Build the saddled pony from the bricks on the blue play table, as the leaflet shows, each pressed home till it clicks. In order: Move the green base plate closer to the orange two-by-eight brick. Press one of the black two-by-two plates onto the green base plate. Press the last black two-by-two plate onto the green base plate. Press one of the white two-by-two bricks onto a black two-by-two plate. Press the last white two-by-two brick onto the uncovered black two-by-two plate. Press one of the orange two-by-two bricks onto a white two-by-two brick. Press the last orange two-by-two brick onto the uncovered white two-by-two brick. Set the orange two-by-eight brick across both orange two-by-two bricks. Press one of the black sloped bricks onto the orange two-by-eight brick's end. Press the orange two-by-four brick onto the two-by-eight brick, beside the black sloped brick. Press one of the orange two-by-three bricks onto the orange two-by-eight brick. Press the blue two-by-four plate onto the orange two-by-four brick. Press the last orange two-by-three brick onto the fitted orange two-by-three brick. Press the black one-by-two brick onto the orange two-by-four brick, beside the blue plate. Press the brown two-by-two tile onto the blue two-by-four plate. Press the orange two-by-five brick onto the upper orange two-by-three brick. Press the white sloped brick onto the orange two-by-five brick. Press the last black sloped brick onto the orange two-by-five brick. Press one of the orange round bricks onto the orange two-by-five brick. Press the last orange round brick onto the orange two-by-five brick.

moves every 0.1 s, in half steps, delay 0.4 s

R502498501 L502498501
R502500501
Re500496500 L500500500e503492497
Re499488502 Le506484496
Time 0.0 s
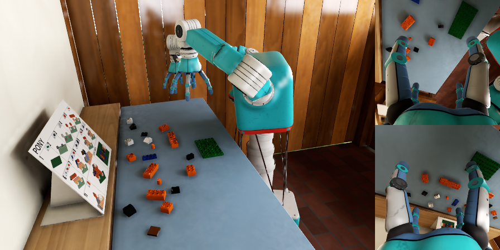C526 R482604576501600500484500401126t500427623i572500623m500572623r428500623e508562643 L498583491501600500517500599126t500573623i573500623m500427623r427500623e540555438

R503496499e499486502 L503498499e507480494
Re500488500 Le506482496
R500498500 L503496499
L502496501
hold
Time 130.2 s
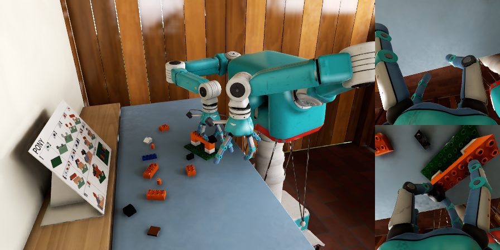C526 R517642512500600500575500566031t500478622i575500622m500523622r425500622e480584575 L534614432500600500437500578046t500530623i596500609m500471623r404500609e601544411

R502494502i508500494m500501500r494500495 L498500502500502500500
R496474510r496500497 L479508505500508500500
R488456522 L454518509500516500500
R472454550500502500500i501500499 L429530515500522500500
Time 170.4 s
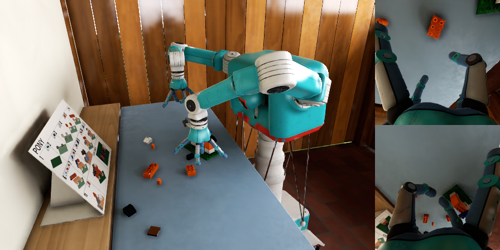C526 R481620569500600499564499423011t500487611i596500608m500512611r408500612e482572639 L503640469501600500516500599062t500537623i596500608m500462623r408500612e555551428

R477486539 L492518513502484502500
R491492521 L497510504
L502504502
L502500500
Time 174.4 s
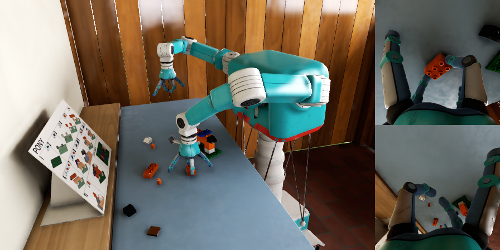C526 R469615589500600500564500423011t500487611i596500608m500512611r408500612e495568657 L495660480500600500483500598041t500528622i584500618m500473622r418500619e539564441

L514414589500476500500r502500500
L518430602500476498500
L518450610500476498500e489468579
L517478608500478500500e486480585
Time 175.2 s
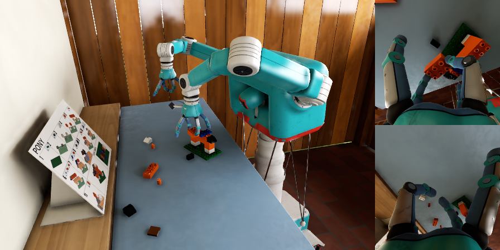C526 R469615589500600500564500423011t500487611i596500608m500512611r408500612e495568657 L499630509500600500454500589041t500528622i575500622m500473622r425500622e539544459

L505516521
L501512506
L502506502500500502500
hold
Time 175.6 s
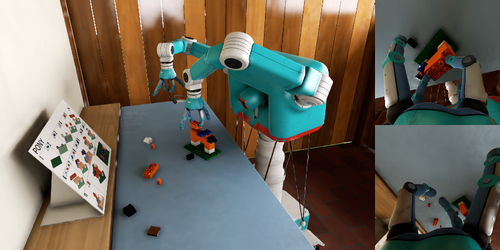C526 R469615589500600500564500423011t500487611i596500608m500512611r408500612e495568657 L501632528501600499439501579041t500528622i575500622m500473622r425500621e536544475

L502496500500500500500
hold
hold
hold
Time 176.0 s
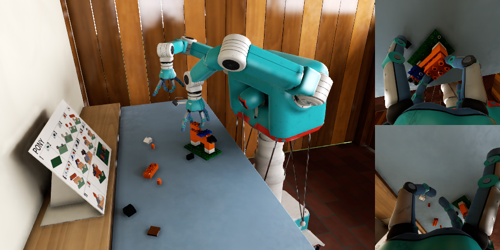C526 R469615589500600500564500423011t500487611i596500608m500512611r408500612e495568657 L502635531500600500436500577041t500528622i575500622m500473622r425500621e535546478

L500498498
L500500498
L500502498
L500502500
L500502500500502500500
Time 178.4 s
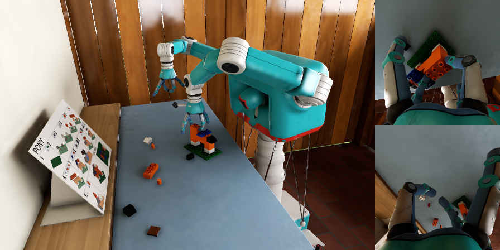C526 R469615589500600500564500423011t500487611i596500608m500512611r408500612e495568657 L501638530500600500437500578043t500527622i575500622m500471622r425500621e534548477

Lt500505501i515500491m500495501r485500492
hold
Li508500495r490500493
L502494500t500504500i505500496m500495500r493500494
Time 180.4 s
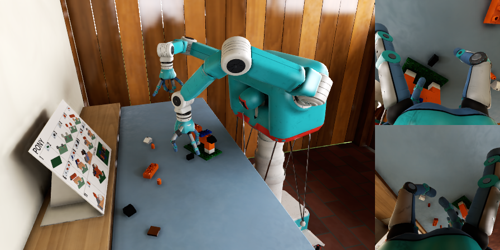C526 R469615589500600500564500423011t500487611i596500608m500512611r408500612e495568657 L490648502500600500416500445082t500548623i596500608m500453623r404500609e535547470

hold
L502514500
L502530500
L502536500
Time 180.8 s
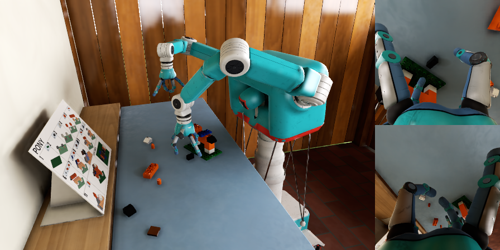C526 R469615589500600500564500423011t500487611i596500608m500512611r408500612e495568657 L490650502500600500420500440082t500548623i596500608m500453623r404500609e535548471

L500534500
L500528500
L500518500
L498508498
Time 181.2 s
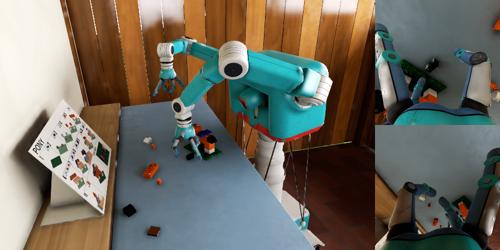C526 R469615589500600500564500423011t500487611i596500608m500512611r408500612e495568657 L490654502500600500420500440082t500548623i596500608m500453623r404500609e534551472

L497500495
L493496493
L489496492
L486498490
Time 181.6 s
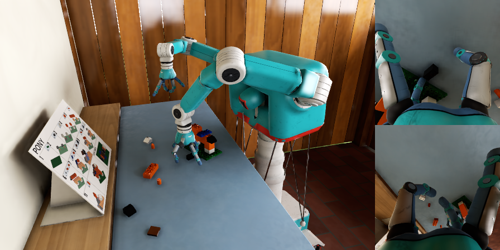C526 R469615589500600500564500423011t500487611i596500608m500512611r408500612e495568657 L490660502500600500420500440082t500548623i596500608m500453623r404500609e532555473

L486498488500498500500
L487496490
L489496492
L493496495
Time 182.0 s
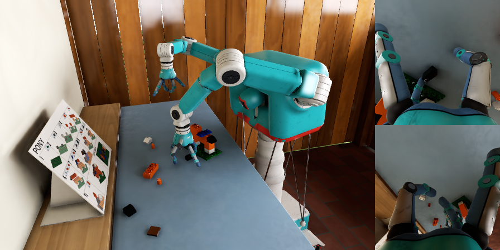C526 R469615589500600500564500423011t500487611i596500608m500512611r408500612e495568657 L488660500500600500420500440082t500548623i596500608m500452623r404500609e531556472

hold
hold
L506488503t500495500m500505500
L509480506t500487500m500512500
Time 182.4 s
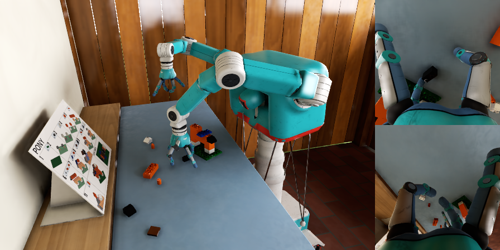C526 R469615589500600500564500423011t500487611i596500608m500512611r408500612e495568657 L485660498500600500420500440082t500548623i596500608m500452623r404500609e531558470

L511474508m500512500
L513472510t500488500m500512500
L514472510t500497500m500505500
L515474509t500489497i498500502m500516496r503500502
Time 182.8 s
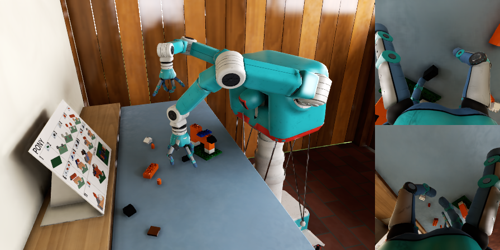C526 R469615589500600500564500423011t500487611i596500608m500512611r408500612e495568657 L485659498500600500420500440077t500545623i596500608m500455623r404500609e531558470

L513476508t500498500i500500499m500502500r499500500
L509480508t500491498i499500501m500513496r501500501
L509486506t500502502i501500499m500497502r498500499
L507488505i503500498
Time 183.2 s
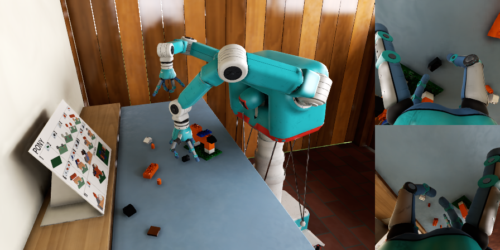C526 R469615589500600500564500423011t500487611i596500608m500512611r408500612e495568657 L488654500500600500420500440052t500533623i596500609m500467623r404500609e533553471

L504492503i502500498
hold
Lm500499500
hold
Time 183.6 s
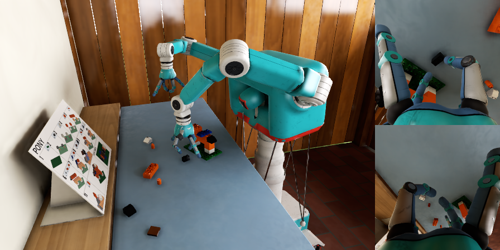C526 R469615589500600500564500423011t500487611i596500608m500512611r408500612e495568657 L489650502500600500420500440037t500526622i594500610m500476621r405500609e534549471

hold
L500512502500504500500
L500528502500508500500
L500534502
L500532500500502502500
L502526500
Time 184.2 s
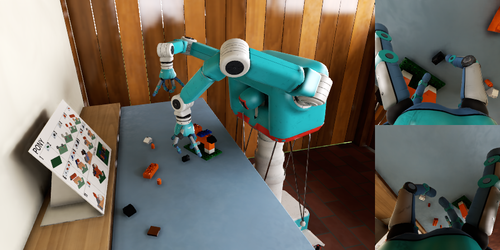C526 R469615589500600500564500423011t500487611i596500608m500512611r408500612e495568657 L490650502500600500420500440046t500530623i596500608m500470623r403500608e535549471

L502518500
L500508500
hold
hold
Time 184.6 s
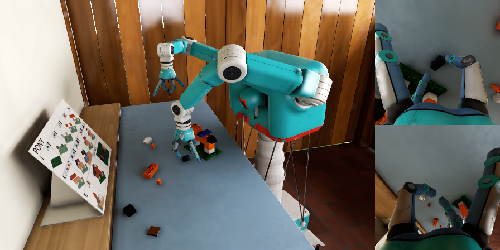C526 R469615589500600500564500423011t500487611i596500608m500512611r408500612e495568657 L489657502500600500418500443046t500530623i596500608m500470623r403500608e532554472

hold
Lt500491500m500509500
Lt500487500m500512500
Lt500488500m500512500
Lt500493497i499500501m500510496r501500501
Lt500486492i495500504m500521488r503500503
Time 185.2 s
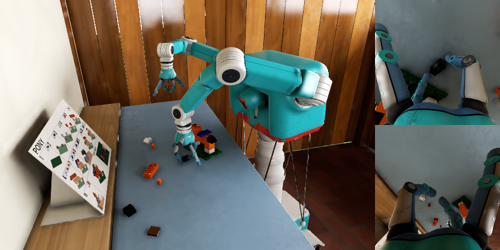C526 R469615589500600500564500423011t500487611i596500608m500512611r408500612e495568657 L489660502500600500418500443046t500530623i596500608m500470623r403500608e532555472

Lt500478486m500531479r506500505
Lt500477486i495500504m500531480r506500505
Li495500504m500531480r506500504
Li495500504m500531479r505500504
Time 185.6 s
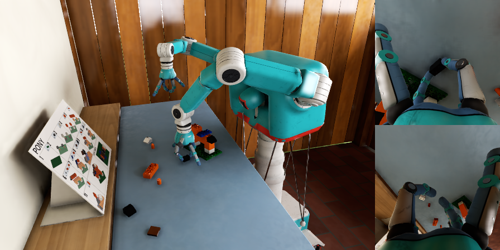C526 R469615589500600500564500423011t500487611i596500608m500512611r408500612e495568657 L489660502500600500418500443028t500520624i596500609m500479624r404500608e532555472

Li494500504r506500504
Li494500504r506500504
L502484500i494500504
L504462503i494500503r504500502
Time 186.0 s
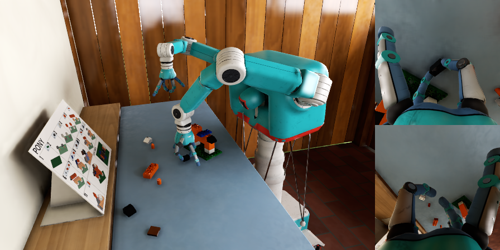C526 R469615589500600500564500423011t500487611i596500608m500512611r408500612e495568657 L489660502500600500418500443025t500519623i590500613m500480622r410500614e532555472

L505436505500498500500
L511414510500496500500i497500502r503500502
L523404522500496500500i496500502r504500502
L540406541500496500500
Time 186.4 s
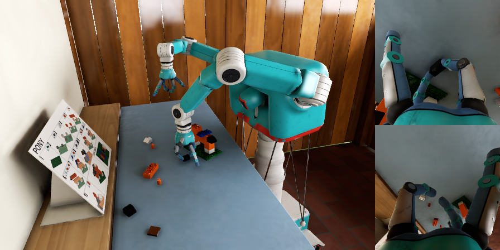C526 R469615589500600500564500423011t500487611i596500608m500512611r408500612e495568657 L489660502500600500418500443025t500519623i584500617m500480622r416500618e532555472

L552426553500496500500i499500500r501500500
L557456560500496498500i499500500r501500500
L553482557500496498500i499500500r502500501
L547494550500496500500
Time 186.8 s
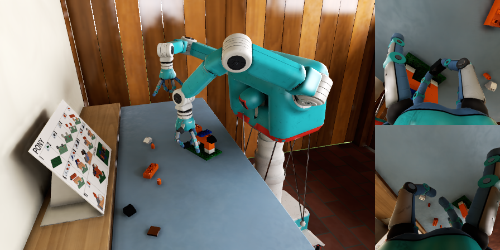C526 R469615589500600500564500423011t500487611i596500608m500512611r408500612e495568657 L491645504500600500419500441025t500519623i579500620m500480622r419500620e538543471

L535504536500496500500
L521510522
L509512510
L504506503
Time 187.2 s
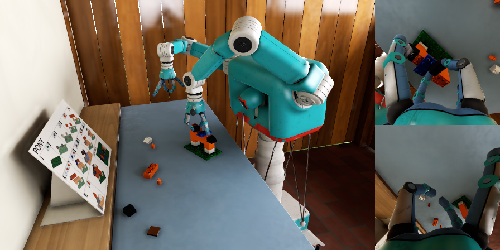C526 R469615589500600500564500423011t500487611i596500608m500512611r408500612e495568657 L503631517500600500421500438025t500519623i576500622m500480622r423500621e544532478

L502502500
hold
hold
hold
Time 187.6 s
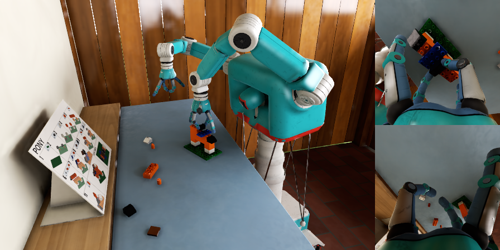C526 R469615589500600500564500423011t500487611i596500608m500512611r408500612e495568657 L508633522500600500422500437025t500519623i575500622m500480622r424500622e545532483

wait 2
L498498502
L497498506
L497500508
L495502507500498500500
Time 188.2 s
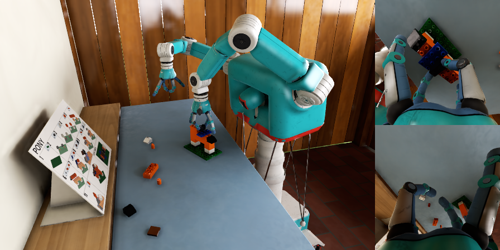C526 R469615589500600500564500423011t500487611i596500608m500512611r408500612e495568657 L508634522500600500422500437025t500519623i575500622m500480622r424500622e545532483

L497504506
L497504504
L500502502
L500502500
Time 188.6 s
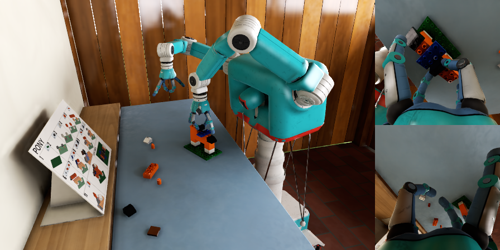C526 R469615589500600500564500423011t500487611i596500608m500512611r408500612e495568657 L507634523500600500422500437025t500519623i575500622m500480622r424500622e544533483

hold
L502502500
L502502500
L502502500
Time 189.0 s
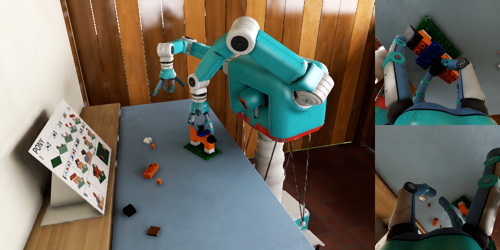C526 R469615589500600500564500423011t500487611i596500608m500512611r408500612e495568657 L506636524500600500423500436025t500519623i575500622m500480622r424500622e543534484

L502502500
L502504500
L502508500
L502510500
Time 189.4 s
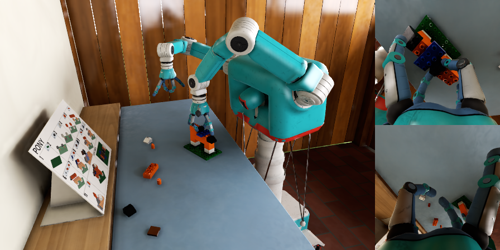C526 R469615589500600500564500423011t500487611i596500608m500512611r408500612e495568657 L506637524500600500423500436025t500519623i575500622m500480622r424500622e543534484

L502510500
L502508500
hold
hold
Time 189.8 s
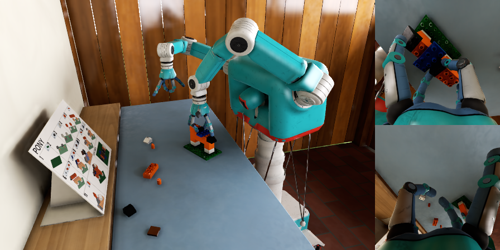C526 R469615589500600500564500423011t500487611i596500608m500512611r408500612e495568657 L506638524500600500423500436025t500519622i575500622m500480622r424500622e542535485

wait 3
L502504500t500488494m500517492
L502502500t500501500m500501500
L502500500t500501500m500499500
L502498500t500502500m500498500
Lt500503500m500497500
Lt500508500i506500497m500493500r494500497
Lt500508500i511500494r488500493
Li512500493r486500491
Li513500492r487500491
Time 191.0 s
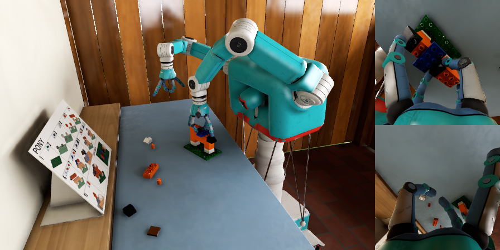C526 R469615589500600500564500423011t500487611i596500608m500512611r408500612e495568657 L506638524500600500423500436030t500521622i575500622m500477622r424500622e542535485

Lt500501501i511500493r491500493
L502492500i507500494m500499501r494500495
L502472500r496500497
L502450500i503500497
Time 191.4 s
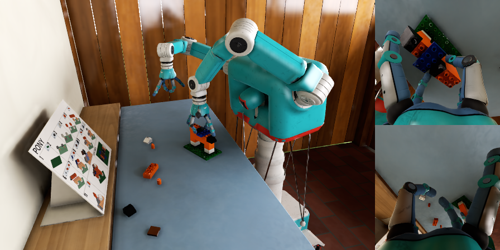C526 R469615589500600500564500423011t500487611i596500608m500512611r408500612e495568657 L506638524500600500423500436045t500529622i586500616m500471623r413500615e542535485

L502442500i502500498r499500499
L502446500i502500498
L500464500i502500498
Li502500498r497500497
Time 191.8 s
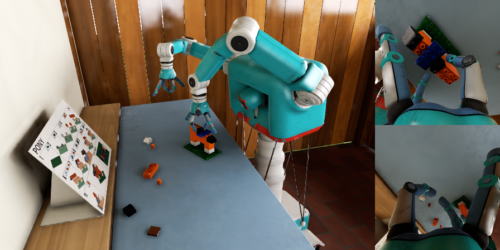C526 R469615589500600500564500423011t500487611i596500608m500512611r408500612e495568657 L507634524500600500423500436047t500530623i593500612m500470623r404500609e543534484

Li504500496r497500497
hold
Lr497500497
B500500493
